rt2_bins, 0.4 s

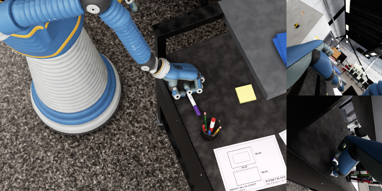R 796 -195 964, 33 -36 -87, 80 60 6, 12, tips 30 48 176, 32 102 178, 11 70 119, -18 65 106. L 566 -8 1434, 87 -48 -9, -48 -82 -31, 154, tips 26 17 196, 37 -167 199, 7 -168 200, -22 -169 194. Camera 941 -1048 2986, -16 36 -92, 96 29 -5

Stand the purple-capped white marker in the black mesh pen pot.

0 127 128 128 128 128 128 235 128 128 128 128 128 128 128 128 128 128 128 128 127 128 128 128 128 128 0 128 128 128 128 128 128 128 128 128 128 128 128
